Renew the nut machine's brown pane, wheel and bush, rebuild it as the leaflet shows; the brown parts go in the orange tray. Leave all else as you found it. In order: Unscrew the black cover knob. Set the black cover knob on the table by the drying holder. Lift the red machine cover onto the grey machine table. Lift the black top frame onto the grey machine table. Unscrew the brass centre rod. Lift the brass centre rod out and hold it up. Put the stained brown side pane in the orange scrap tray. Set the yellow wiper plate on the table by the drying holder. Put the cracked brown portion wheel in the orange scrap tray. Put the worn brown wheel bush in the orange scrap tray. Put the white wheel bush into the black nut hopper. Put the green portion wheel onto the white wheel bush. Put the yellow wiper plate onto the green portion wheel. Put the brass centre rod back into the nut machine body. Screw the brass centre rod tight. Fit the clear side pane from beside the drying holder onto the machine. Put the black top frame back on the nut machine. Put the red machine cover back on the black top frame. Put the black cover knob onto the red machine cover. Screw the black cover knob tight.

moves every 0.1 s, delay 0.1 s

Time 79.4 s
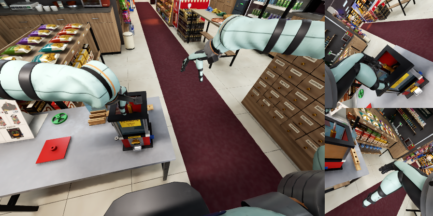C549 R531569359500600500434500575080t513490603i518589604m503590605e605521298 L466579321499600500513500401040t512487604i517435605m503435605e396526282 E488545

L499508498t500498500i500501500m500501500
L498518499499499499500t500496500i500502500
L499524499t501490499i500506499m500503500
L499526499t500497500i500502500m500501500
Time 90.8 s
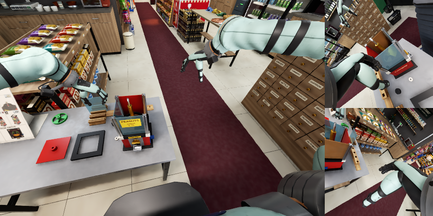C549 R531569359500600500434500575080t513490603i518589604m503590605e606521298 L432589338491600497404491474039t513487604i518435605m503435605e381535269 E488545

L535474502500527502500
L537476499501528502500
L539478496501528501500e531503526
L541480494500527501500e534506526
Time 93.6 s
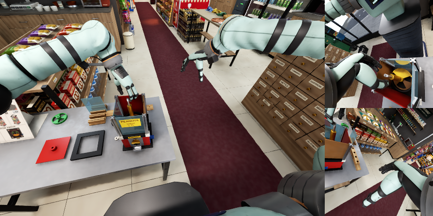C549 R531569359500600500434500575080t513490603i518589604m503590605e605521297 L464580337488599508417486553035t513484605i518437605m503437605e408539291 E488545

L499526498i500501500m500501500
L499526498
L499522499m500501500
L500517499
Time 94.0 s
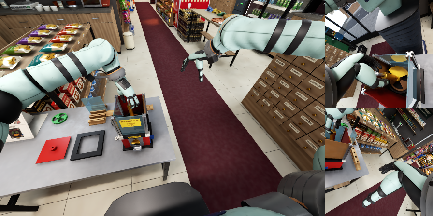C549 R531569359500600500434500575080t513490603i518589604m503590605e605520297 L464592336488599508417486554031t513482605i518438605m503438605e407546291 E488545

L500509498i500501500
hold
hold
L499499499t500498500i500502500m500501500
Lt500494500i500505500m500505500
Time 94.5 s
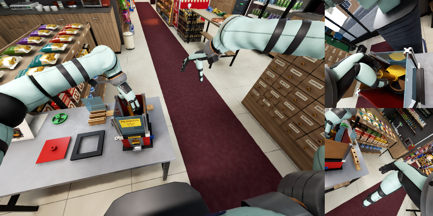C549 R531569359500600500434500575080t513490603i518589604m503590605e605520297 L464596336488599508417486554031t513482605i518439605m503439605e407550291 E488545

Li500505500
Lt500494500i500505500m500505500
Lt500495500i500505500m500505500
Lt500495500i500505500m500505500
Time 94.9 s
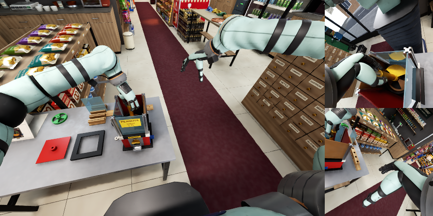C549 R531569359500600500434500575080t513490603i518589604m503590605e605521297 L464596336488599508417486554019t513476605i518445605m503444605e407550291 E488545

Lt500500499i500505500m500505500
Li500501500m500505500
Lt500490497i500505498m500502499
Lt502480494i499510496m500503498
L499498499500498500500t502479494i499511496m501504498
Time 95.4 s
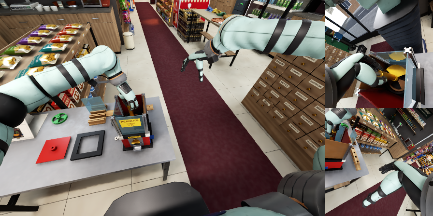C549 R531569359500600500434500575080t513490603i518589604m503590605e605521297 L464596337488599508417486554014t513475604i518449605m503449605e407550291 E488545

L500498499500481500500m501505498
L500498500500460500500t501482494
L500498500501449500500m500506497e474491485
L500498501501447500500t506479493i499512496m500508497
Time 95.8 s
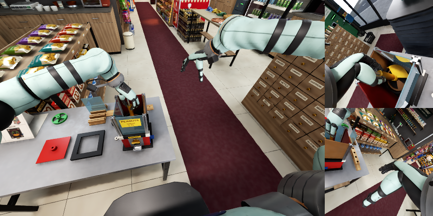C549 R531569359500600500434500575080t513490603i518589604m503590605e606521297 L464596337485599502403485516013t509473604i518449605m504447606e402549288 E488545

L499498502501447499500t509477492i499512495m500510496
L499498503501446499500t511476490i499513494m500511495
L498498503500446499500t513476491i498512495m500512495
L497498503500446500500t513476490
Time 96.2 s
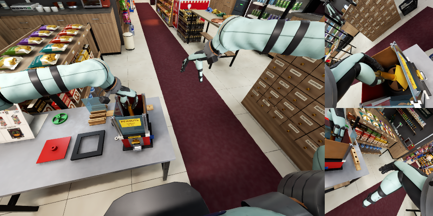C549 R531569360500600500434500575080t513490603i518589604m503590605e605521298 L464596337488599491421485441011t507472604i519451605m503446605e394542283 E488545

L497498502501446500500
L497498500501446500500t504477490i499516494m501508496
L497498499500446500500
L497499499500446501500t499478491i499517493
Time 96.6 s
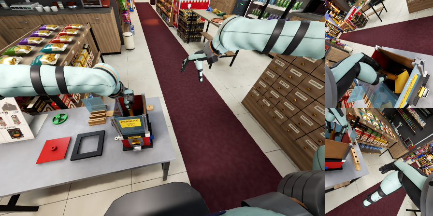C549 R531570359500600500434500575080t513490603i518589604m503590605e605521298 L464596337499599486490486402011t518472604i518448605m503449605e397531284 E488545

L497499499500446501500
L497498498500446500500t498477490m501506497
L496498498501447500500
L496499497501448501500
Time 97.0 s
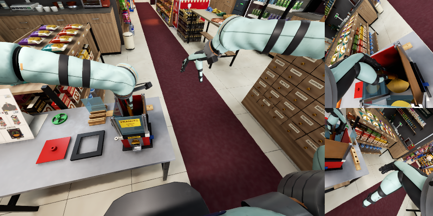C549 R530570359500600500434500575080t513490603i518589604m503590605e604521298 L463596337510599489565485426011t518473604i518448605m503450604e412521289 E488545

L497498497500465501500t497476490
L498498498500487500500
hold
hold
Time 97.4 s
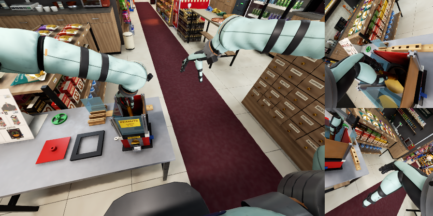C549 R530570359500600500434500575080t513490603i518589604m503590605e604520297 L463596337512599494590486459011t517473605i518449605m503450604e424516291 E488545

L498498498500500500500
Lt497476490i499515494
hold
hold
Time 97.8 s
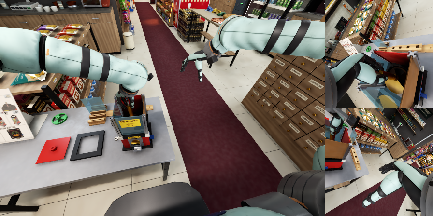C549 R530570359500600500434500575080t513490603i518589604m503590605e604520297 L463596337512599494590487459011t516473605i519449605m503450604e424516291 E488545

Lt497477491
L498499498500501499500t498489497i499507498m500503499
L498499498500502499500t501500500i500499500m500499500
Lt500501500
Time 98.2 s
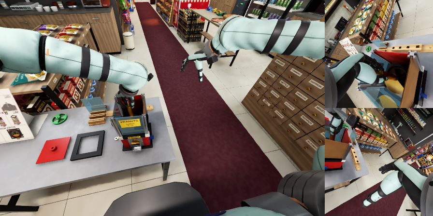C549 R530570359500600500434500575080t513490603i518589604m503590605e605521297 L463596337512599494590487459012t516474605i519449605m503450604e425516291 E488545

L498499497500502499500t500501500i500498500m500498500
L499499498500503499500t499501499i500498500m500497500
L500499499500503499500t499501499i500497500m500496500
L500499499500504500500t498504499i499495500m500495500
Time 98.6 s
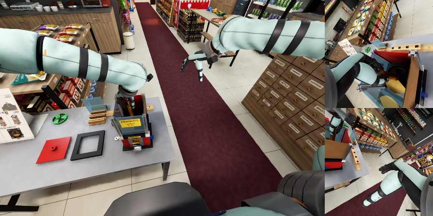C549 R531570359500600500434500575080t513490603i518589604m503590605e605521298 L463596337512599494589486456018t517478605i519446605m503447604e424516291 E488545

L500498499500510500500t496504500m500496501
L500498499500528499500t497502500m500497501
L500499499500545499500
L499499499500553500500
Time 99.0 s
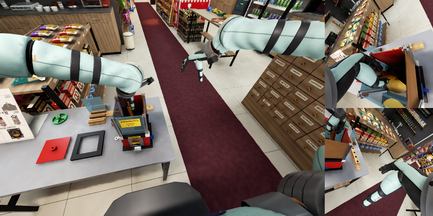C549 R531570359500600500434500575080t513490603i518589604m503590605e605521297 L464596337510599490571486431026t513481604i518442605m503442605e419518291 E488545

L500499499500555499500
L501499499500555499500
L501499499501555499500
L501499499500555499500
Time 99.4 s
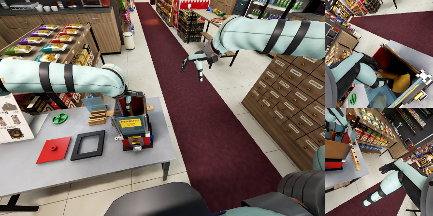C549 R531569359500600500434500575080t513490603i518589604m503590605e606521298 L464596337498599485497485401026t513481604i518442605m503442605e402528286 E488545

L501499498500555499500
L501498498500555499500
L500498498500554499500
L500499498500555498500
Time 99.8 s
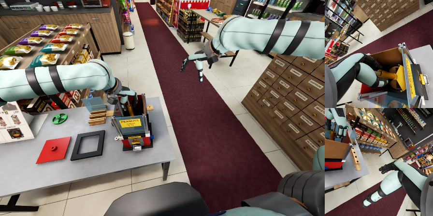C549 R531569359500600500434500575080t513490603i518589604m503590605e605521298 L464596337487599491425485436026t513481604i518442605m503442605e394538283 E488545

L500499498500555499500
L501499498500554499500
L501499497499554499500
L500498497499555500500
